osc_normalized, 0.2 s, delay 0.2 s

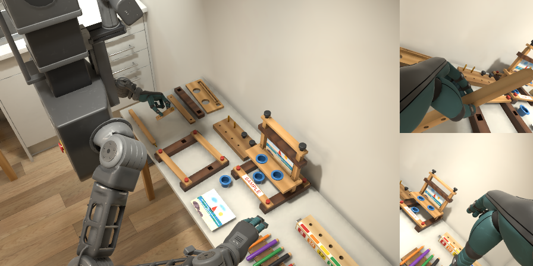R 236 -562 372, 39 14 -91, 86 30 41, 96, tips 15 -12 123, 21 106 124, 4 106 125, -13 107 122. L 380 235 141, 5 -87 -48, -100 -4 -2, 15, tips 16 -31 124, 24 -61 126, 6 -62 125, -10 -43 56. Base. Camera -114 -946 1366, 34 59 -73, 85 -53 -3

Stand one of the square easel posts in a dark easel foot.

[0.000, 0.000, 0.000, 0.000, 0.000, 0.000, -1.00, 0.000, 0.000, 0.000, 0.000, 0.000, 0.000, 0.000, 0.000, 0.000, 0.000, 0.000, 0.000, 0.034, -0.128, 0.079, -0.224, -0.007, 0.010, 0.99, 0.000, 0.000, 0.000, 0.000, 0.000, 0.000, 0.000, 0.000, 0.000, 0.000, 0.000, 0.000, 0.000, 0.000, 0.000]
